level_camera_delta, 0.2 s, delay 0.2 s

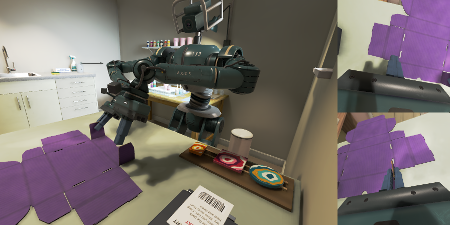R -294 288 616, -54 62 -57, -72 1 69, 7. L -132 227 403, -31 89 -32, -72 0 70, 0. Base. Camera 342, 1 32 95, 100 -4 0

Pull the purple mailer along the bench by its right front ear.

R499501500500500499493 L504501481497498503501 B500500500
